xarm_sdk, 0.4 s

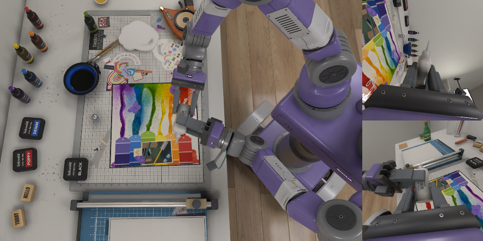R 353 -376 927, 73 48 -49, 55 -84 -1, 41. L 383 -357 925, 38 -92 -2, -10 -7 99, 29. Camera 572 -166 1826, -21 -21 -96, -70 71 0
right.set_servo_cartesian([352.9, -376.5, 926.6, -179.4, -60.8, 32.7])
right.set_gripper_position(371)
left.set_servo_cartesian([383.2, -357.3, 924.7, 91.3, -6.8, 22.2])
left.set_gripper_position(267)

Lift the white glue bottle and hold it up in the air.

right.set_servo_cartesian([352.2, -376.3, 926.5, -179.7, -61.0, 33.0])
right.set_gripper_position(525)
left.set_servo_cartesian([388.1, -370.8, 924.7, 91.5, -7.1, 22.1])
left.set_gripper_position(4)
